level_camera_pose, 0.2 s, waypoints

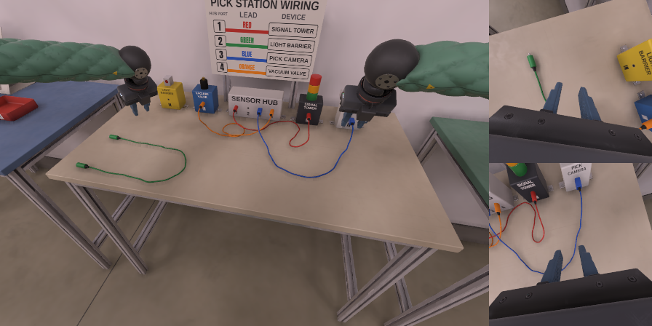R 300 347 533, 10 90 43, 97 0 -23, 32. L -375 420 727, -30 90 32, 71 -1 70, 32. Camera 1383, 0 69 73, 100 0 0
R575587383510590543597500477032 L406605432470590532571499570032

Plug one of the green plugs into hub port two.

L395605426463590522551500586032
